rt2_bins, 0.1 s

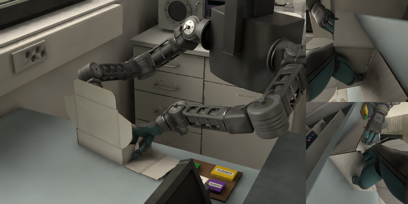R 563 -258 39, 57 15 -81, -20 98 4, 11, tips 15 38 122, 24 65 125, 6 63 124, -10 42 59. L 536 -44 17, 74 15 -66, -25 97 -6, 0, tips 14 -36 125, 20 -49 123, 4 -51 124, -13 -51 121. Base. Camera 1294 1048 859, -55 -71 -43, -79 62 -1

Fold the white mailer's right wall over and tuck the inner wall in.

0 128 128 129 135 129 128 254 128 129 127 128 127 128 128 127 127 128 128 128 128 128 128 128 128 128 255 128 128 128 128 128 128 128 128 128 128 128 128 128 128 128
